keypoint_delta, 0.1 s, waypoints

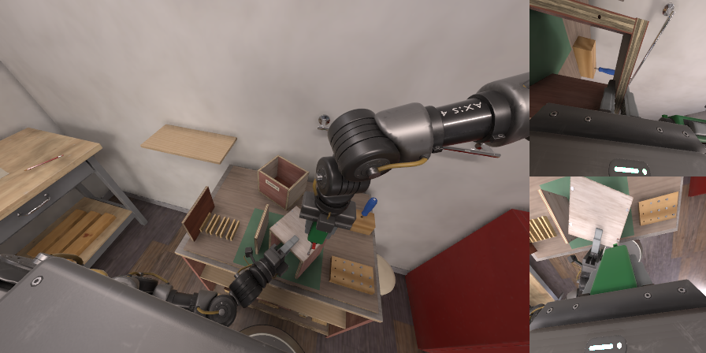R 138 460 244, 0 100 1, 96 0 -28, 42. L 100 621 293, 74 0 68, 0 -100 0, 11. Base. Camera 806, 0 72 69, 100 0 0

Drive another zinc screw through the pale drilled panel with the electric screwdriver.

R502510502510500497490500503 L501505501498509501498487501 B500500501
